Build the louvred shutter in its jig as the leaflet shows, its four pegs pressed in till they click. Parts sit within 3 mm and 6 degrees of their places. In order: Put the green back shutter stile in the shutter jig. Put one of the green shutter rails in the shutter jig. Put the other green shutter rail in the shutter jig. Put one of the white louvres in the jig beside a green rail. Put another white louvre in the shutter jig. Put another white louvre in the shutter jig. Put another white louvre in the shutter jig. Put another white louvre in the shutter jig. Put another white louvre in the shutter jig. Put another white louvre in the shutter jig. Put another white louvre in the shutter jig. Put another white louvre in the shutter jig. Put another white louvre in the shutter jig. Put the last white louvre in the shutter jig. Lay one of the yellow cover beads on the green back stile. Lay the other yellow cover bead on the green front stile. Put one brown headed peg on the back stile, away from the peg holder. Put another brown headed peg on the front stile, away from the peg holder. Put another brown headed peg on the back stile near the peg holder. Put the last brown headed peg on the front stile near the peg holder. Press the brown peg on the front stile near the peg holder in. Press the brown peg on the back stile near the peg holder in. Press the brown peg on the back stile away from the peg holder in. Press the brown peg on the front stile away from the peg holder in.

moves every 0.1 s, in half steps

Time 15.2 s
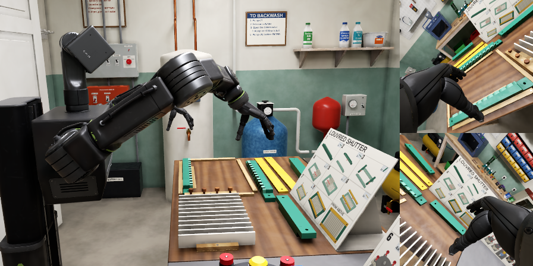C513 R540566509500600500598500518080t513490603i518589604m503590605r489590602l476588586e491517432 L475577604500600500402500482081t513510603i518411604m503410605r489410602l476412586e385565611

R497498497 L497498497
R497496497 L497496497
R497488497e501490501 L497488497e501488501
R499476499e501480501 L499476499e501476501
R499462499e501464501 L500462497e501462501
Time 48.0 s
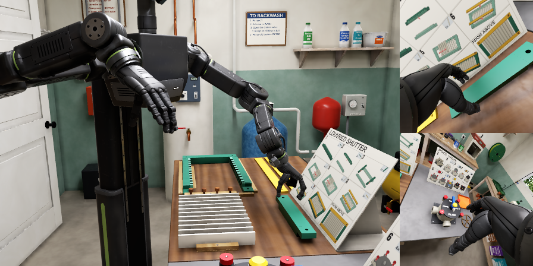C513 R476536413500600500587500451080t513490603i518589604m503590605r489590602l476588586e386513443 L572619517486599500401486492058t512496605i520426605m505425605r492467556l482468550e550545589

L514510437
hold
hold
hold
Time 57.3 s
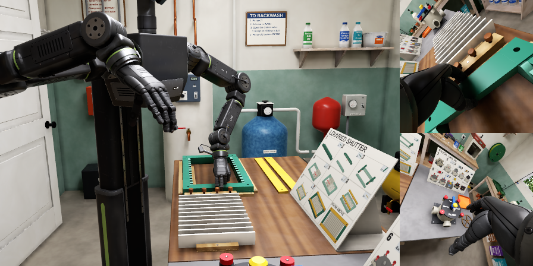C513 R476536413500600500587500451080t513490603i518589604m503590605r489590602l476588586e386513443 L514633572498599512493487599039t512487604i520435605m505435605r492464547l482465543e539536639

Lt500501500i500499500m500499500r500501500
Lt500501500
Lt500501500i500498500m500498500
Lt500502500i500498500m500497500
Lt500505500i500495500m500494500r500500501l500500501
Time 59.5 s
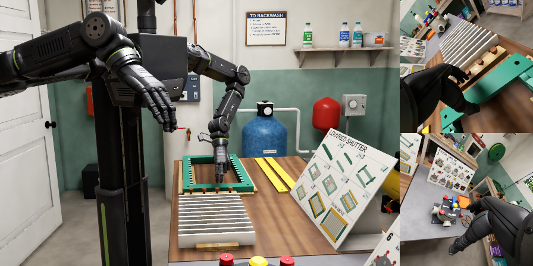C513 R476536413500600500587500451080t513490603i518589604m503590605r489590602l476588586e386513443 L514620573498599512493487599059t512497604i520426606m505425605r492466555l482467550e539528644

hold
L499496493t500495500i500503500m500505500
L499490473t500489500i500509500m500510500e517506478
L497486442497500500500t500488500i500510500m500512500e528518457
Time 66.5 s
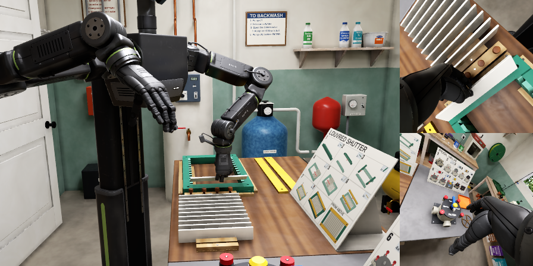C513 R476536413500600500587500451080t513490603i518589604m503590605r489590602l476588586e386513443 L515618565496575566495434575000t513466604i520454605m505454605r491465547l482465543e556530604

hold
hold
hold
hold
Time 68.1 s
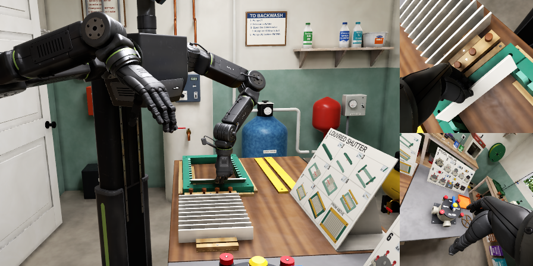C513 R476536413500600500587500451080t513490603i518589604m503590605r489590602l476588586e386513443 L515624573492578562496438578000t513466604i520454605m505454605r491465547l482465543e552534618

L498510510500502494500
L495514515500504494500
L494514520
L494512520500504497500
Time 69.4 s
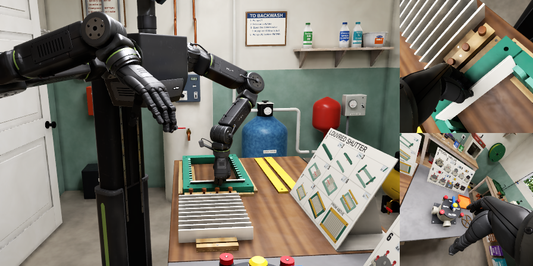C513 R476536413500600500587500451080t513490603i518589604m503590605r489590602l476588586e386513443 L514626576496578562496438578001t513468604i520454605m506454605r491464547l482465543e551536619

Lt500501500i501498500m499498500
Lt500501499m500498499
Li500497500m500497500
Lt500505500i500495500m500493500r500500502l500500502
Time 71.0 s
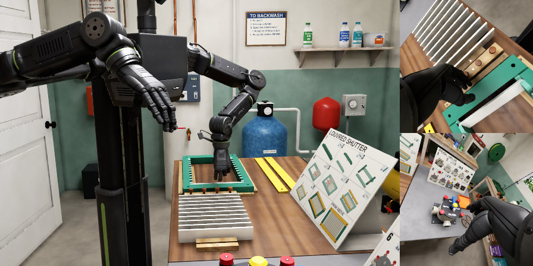C513 R476536413500600500587500451080t513490603i518589604m503590605r489590602l476588586e386513443 L513617567497583556496444583017t513475605i520447605m505444606r492466555l482467550e552533617

L491496367465498498500e507528429
L493500363462498498500e501530429
L491502364462498498500e496534432
L491502364460500496500e491536433
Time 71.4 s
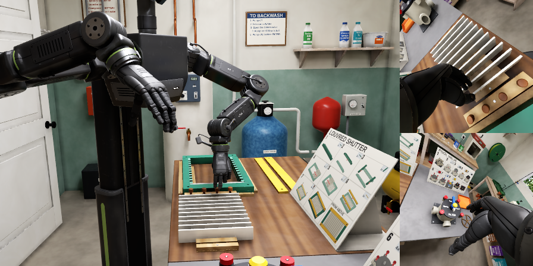C513 R476536413500600500587500451080t513490603i518589604m503590605r489590602l476588586e386513443 L512617544497592538495461592016t513475605i520447605m505447606r492466556l482467550e553538606

L491502364460500496500e486538433
L490500363460500496500e481538435
L490502363460500496500e477540436
L491502364460498496500e471542436
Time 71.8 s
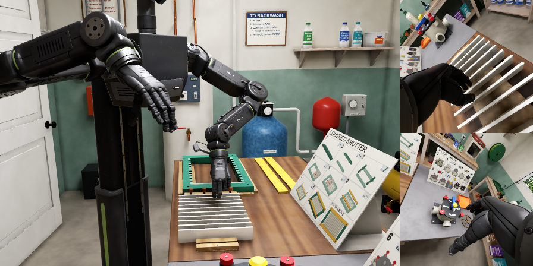C513 R476536413500600500587500451080t513490603i518589604m503590605r489590602l476588586e386513443 L511617521499598519494481598016t513475605i520447605m505447606r492466556l482467550e550544594

L491504364460498496500e467544437
L491504364462498498500e463542436
L491506364462500498500e456544434
L492514371465500498500e452542433
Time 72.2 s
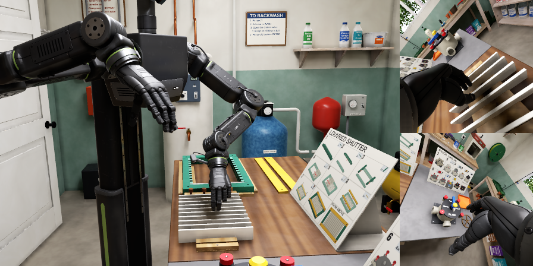C513 R476536413500600500587500451080t513490603i518589604m503590605r489590602l476588586e386513443 L509618495500600496493504600016t513475605i520447605m505447606r492466556l482467550e545550584

L492530382473500498500
L493546409
L497552445
L498546477496500499500
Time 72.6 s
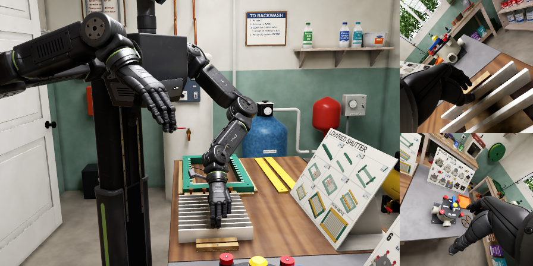C513 R476536413500600500587500451080t513490603i518589604m503590605r489590602l476588586e386513443 L508625480500599487493513599016t513475605i520447605m505447606r492466556l482467550e537556573

L499530496
hold
hold
hold
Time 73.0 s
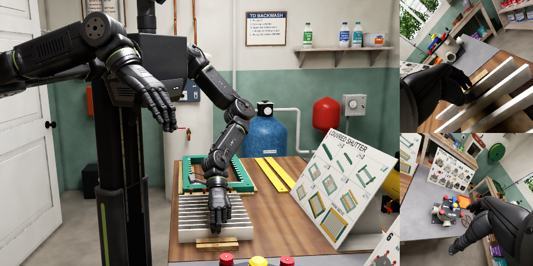C513 R476536413500600500587500451080t513490603i518589604m503590605r489590602l476588586e386513443 L508628480501599486493514599016t513475605i520447605m505447606r492466556l482467550e535558573

hold
Lt500494500i500504501m500506500
hold
Lt500494500i500505500m500506500
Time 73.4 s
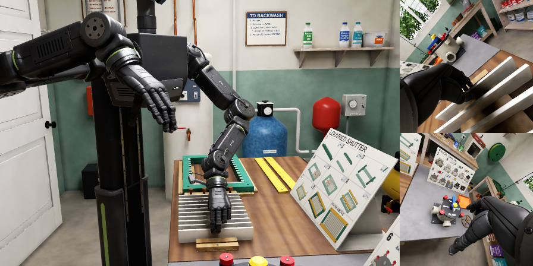C513 R476536413500600500587500451080t513490603i518589604m503590605r489590602l476588586e386513443 L508628480501599486493514599007t513470605i520450606m505451606r492466556l482467550e535558573

Lt500494499i500507499m500506499
Lt500494499i500507499m500506499
Lt500499500m500501499
Lt501490496i498503498m500505497
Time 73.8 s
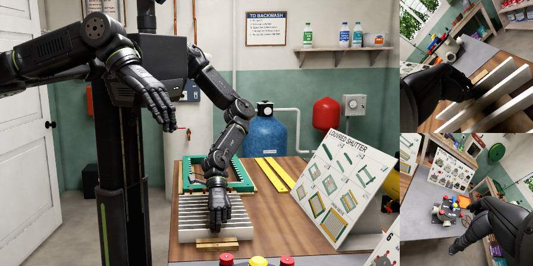C513 R476536413500600500587500451080t513490603i518589604m503590605r489590602l476588586e386513443 L508628480501599486493514599003t513470605i521455606m505454606r492466556l482467550e535558573

Lt503473487i497510495m499511493r500500498l500500498
Lt506461476i495517491m498518489l501500498
Lt506460473i495519489m498520487r500500497
L500486503t506462474l501499498
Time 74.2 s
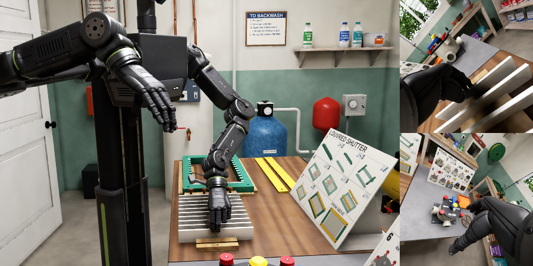C513 R476536413500600500587500451080t513490603i518589604m503590605r489590602l476588586e386513443 L508628480501599486493514599000t513467604i521454605m505454605r492466553l482467548e535558573

L500464503r500500498
L500434506t506463475i495520490r500500498l500500498
L500404514503500500500r500500498l500500498e547452505
L502404540511500500500
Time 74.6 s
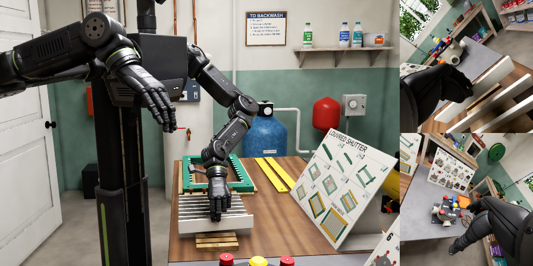C513 R476536413500600500587500451080t513490603i518589604m503590605r489590602l476588586e386513443 L509617481501599487493513599000t513466604i519454605m505454605r492466551l482467546e538555574

L506430578524500502500i496521489r500500498l500500498
L508464612534500503500
L509488633540500504500
L509500639542500504500i496521488r500499498l500499499e540456553
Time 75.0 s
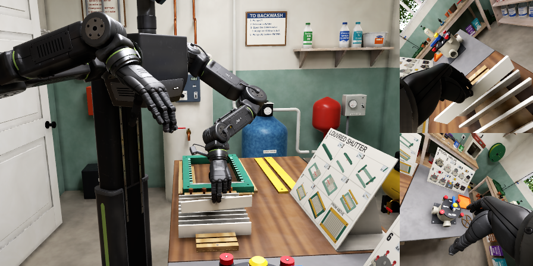C513 R476536413500600500587500451080t513490603i518589604m503590605r489590602l476588586e386513443 L510611495500600501493499600000t513466604i519454605m505454605r492466549l482467544e547547580

L509504642544500502500e536458552
L509506642544500502500e532458550
L509506642544500502500
L510506640544500505500
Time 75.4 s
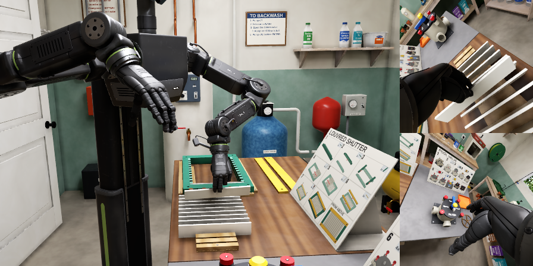C513 R476536413500600500587500451080t513490603i518589604m503590605r489590602l476588586e386513443 L511612521499596527493473596000t513466604i520454605m505454605r492465548l482466543e552540589

L509508642544500505500
L509508642544500505500
L509508642545500504500e512472553
L509508642544500502500e509472552
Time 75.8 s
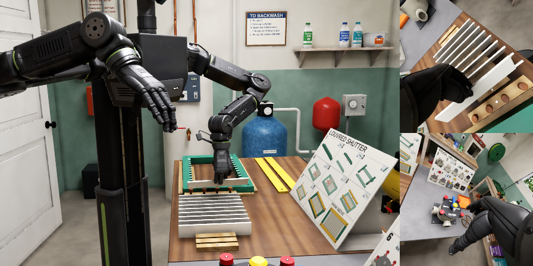C513 R476536413500600500587500451080t513490603i518589604m503590605r489590602l476588586e386513443 L513613544496587548494451587000t513466604i520454605m505454605r492465548l482466543e554536599

L509510642544502502500
L506516639538500502500
L502528634530500502500
L499534617518500502500
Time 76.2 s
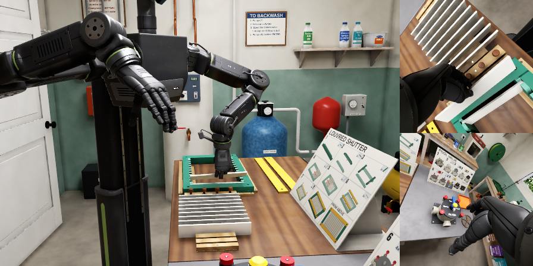C513 R476536413500600500587500451080t513490603i518589604m503590605r489590602l476588586e386513443 L514615566496576564495436576000t513466604i520454605m505454605r492465548l482466543e555533609

L497536595
L496528565
L497516537503500500500
hold
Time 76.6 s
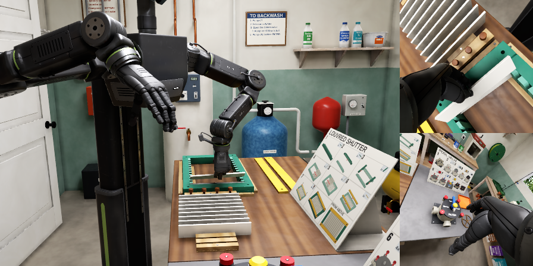C513 R476536413500600500587500451080t513490603i518589604m503590605r489590602l476588586e386513443 L514619576495575566495433574000t513466604i520454605m505454605r492465548l482466543e552533618

hold
hold
hold
L498506513494498506500
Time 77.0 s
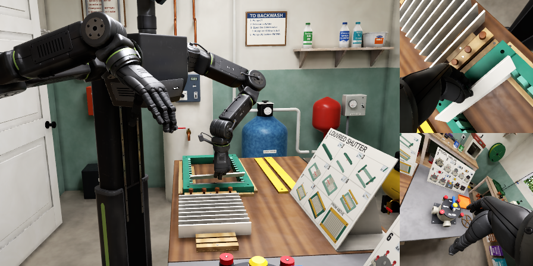C513 R476536413500600500587500451080t513490603i518589604m503590605r489590602l476588586e386513443 L514620576495574567495433574000t513466604i520454605m505454605r492465548l482466543e552533618

L497512520490496510500
L497514525490496510500
L497514523493496507500
L500512517497498506500
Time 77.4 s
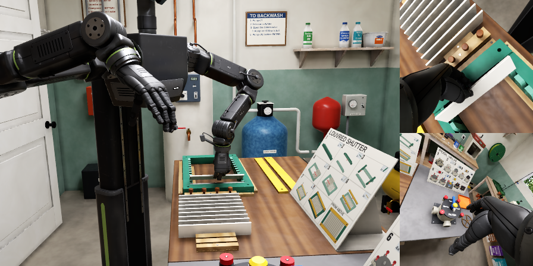C513 R476536413500600500587500451080t513490603i518589604m503590605r489590602l476588586e386513443 L513622580490577563497436577000t513466604i520454605m505454605r492465548l482466543e551532623

L501510513499500504500t505464476r500499499l500499499
L506508509e493502513
L508506509e491504517
L506504509500502497500
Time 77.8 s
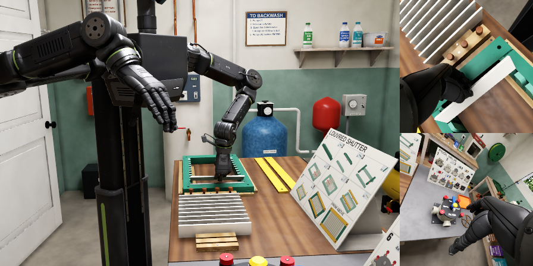C513 R476536413500600500587500451080t513490603i518589604m503590605r489590602l476588586e386513443 L514623581489577563498436577000t513466604i520454605m505454605r492465547l482465542e549533625

L501504510
L498506507500504494500
L497510508500502494500
L495514515500504494500
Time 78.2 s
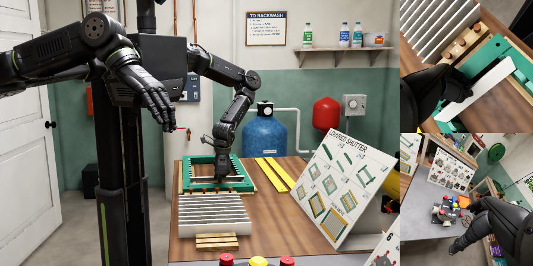C513 R476536413500600500587500451080t513490603i518589604m503590605r489590602l476588586e386513443 L514624582492577563498436577000t513466604i520454605m505454605r492465547l482465542e549534626

L494518523
L495514521500504497500
hold
hold
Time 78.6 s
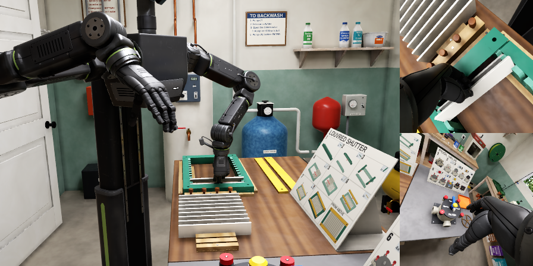C513 R476536413500600500587500451080t513490603i518589604m503590605r489590602l476588586e386513443 L513626584494577564498436577000t513466604i520454605m505454605r492465547l482465542e548535627

L499500504
hold
hold
hold
Lt503471484i496516492m499516491
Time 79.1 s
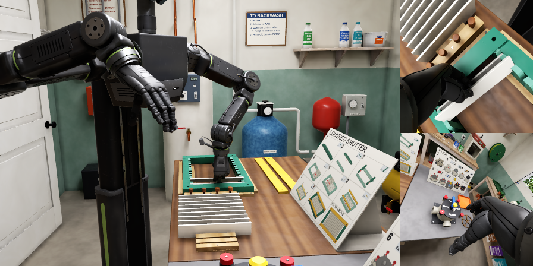C513 R476536413500600500587500451080t513490603i518589604m503590605r489590602l476588586e386513443 L513626585495577564498436577000t513466604i520454605m505454605r492465547l482465542e548535627

Lt501489496i499506498m500506497
Lt500501500i499499500m500499500
L499500501t500501500i499498500
Lt500501500i500498500m499498500
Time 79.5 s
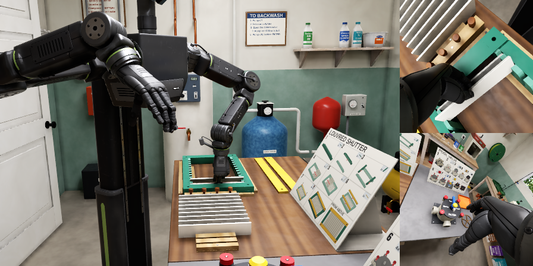C513 R476536413500600500587500451080t513490603i518589604m503590605r489590602l476588586e386513443 L513626585495577564498436577004t513469604i520452605m505453606r492465547l482465542e548535627

Lt500501500i500498500m500498500
Lt500505500i500495500m500494500r500500501l500501501
Lt500505500m500494500r500502503l501502502
Lm500493500r500501505l500501503
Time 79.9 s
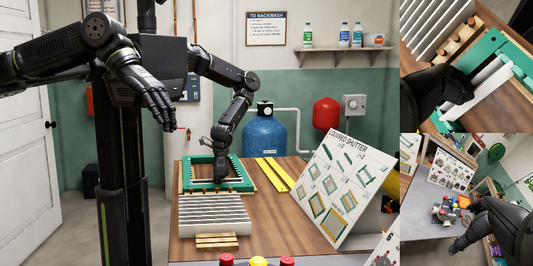C513 R476536413500600500587500451080t513490603i518589604m503590605r489590602l476588586e386513443 L513626585495577564498436577010t513473604i520448605m505451604r492465548l482466543e548535627

Lm501493501r500501503l501502504
Lm501492501r500500502l500501505
L500500503i499499500m501492502r500499503
L499496504m501491502r500500503
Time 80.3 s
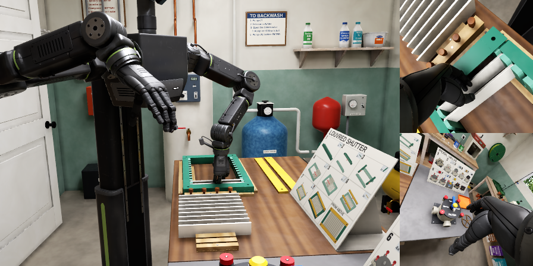C513 R476536413500600500587500451080t513490603i518589604m503590605r489590602l476588586e386513443 L513626585495577563498436577013t513474604i520447605m505450603r492466552l482467548e548534628

L499482501m501491503
L499466496499500499500m501491503r500500502l501500501
L498448472493500498500i501500500r500500501
L497442442484500498500m500502500r500500501
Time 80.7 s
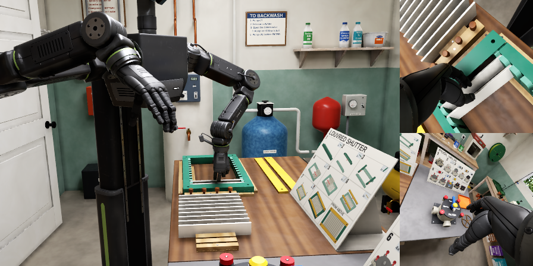C513 R476536413500600500587500451080t513490603i518589604m503590605r489590602l476588586e386513443 L513622584495578563498437578018t513474604i519447605m506441606r492466555l482467550e548533629

L495456408476498498500m499505499
L492476382470498498500m499506499e518518444
L492492368465498498500e515528430
L493498363463498497500
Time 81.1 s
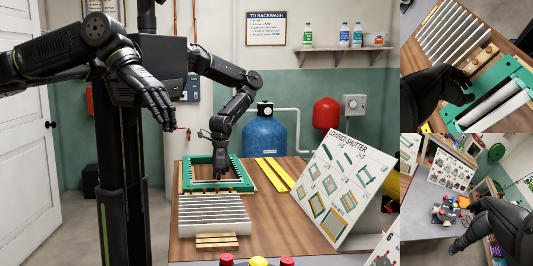C513 R476536413500600500587500451080t513490603i518589604m503590605r489590602l476588586e386513443 L512617566495586551497449586015t513475604i520447605m505446606r492466555l483467550e550534622

L491500361460498496500
L490500363460498496500
L490500363460498496500
L491500364460500496500e491542431
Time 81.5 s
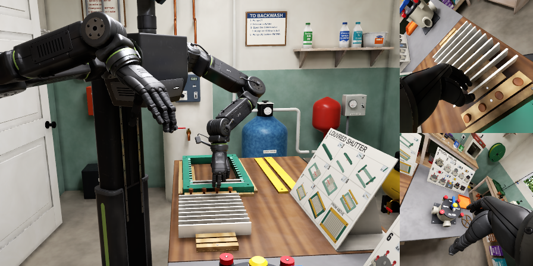C513 R476536413500600500587500451080t513490603i518589604m503590605r489590602l476588586e386513443 L511617543497595532495468595015t513475604i520447605m505447605r492466555l483467550e551541610

L493502363460498496500e487540429
L493502363459498495500e483542430
L491502361459498495500
L491502361459500495500
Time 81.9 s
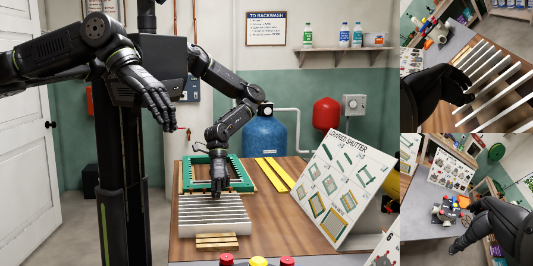C513 R476536413500600500587500451080t513490603i518589604m503590605r489590602l476588586e386513443 L510618520499599511494489599015t513475604i520447605m505447605r492466555l483467550e548547598

L493504363460500496500
L493508365463498497500
L494522375470498498500e455542427
L493538392479498498500e453536426
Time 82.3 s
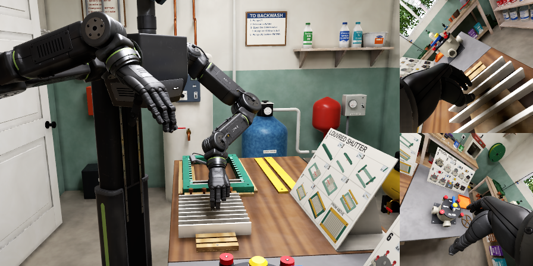C513 R476536413500600500587500451080t513490603i518589604m503590605r489590602l476588586e386513443 L509619497500600492493508599015t513475604i520447605m505447605r492466555l483467550e542555587

L496550426487500498500
L496552462
L500538489
L501522501
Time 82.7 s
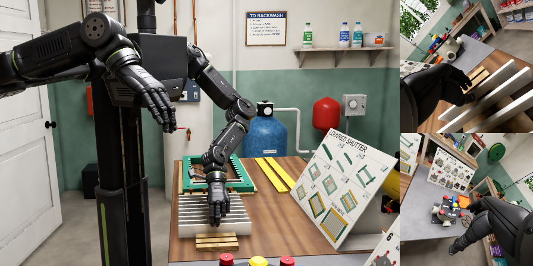C513 R476536413500600500587500451080t513490603i518589604m503590605r489590602l476588586e386513443 L508626487500599487493513599015t513475604i520447605m505447605r492466555l483467550e536559580

hold
hold
hold
hold
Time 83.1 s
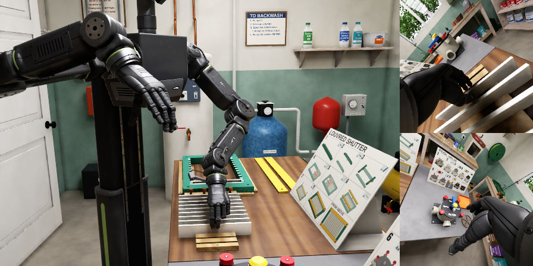C513 R476536413500600500587500451080t513490603i518589604m503590605r489590602l476588586e386513443 L508628487500599486493514599015t513475604i520447605m505447605r492466555l483467550e536560580

Lt500496500i500505500m500505500
hold
Lt500496500i500505500m500506500
Lt500496500i499505500m500506500
